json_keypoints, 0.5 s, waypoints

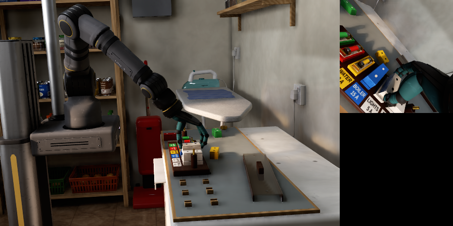R 421 -244 75, 0 -1 -100, 100 4 0, 50, tips 12 8 105, 20 71 105, 6 71 105. Base. Camera 304 -1425 399, 5 98 -18, 100 -6 -4
{"arm": {"points": [421.1, -243.3, 195.3, 386.0, -245.3, 75.3, 455.8, -242.7, 75.2], "thumb": [12.0, 8.3, 104.5], "index": [20.4, 70.6, 105.2], "middle": [5.7, 70.9, 105.2]}, "base": [0.0, 0.0, 0.000]}

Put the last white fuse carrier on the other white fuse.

{"arm": {"points": [421.9, -243.5, 194.1, 394.0, -245.1, 74.2, 449.1, -243.0, 74.0], "thumb": [15.0, 39.3, 97.5], "index": [19.3, 55.6, 103.4], "middle": [4.8, 57.4, 102.9]}, "base": [-0.1, 0.1, 0.000]}
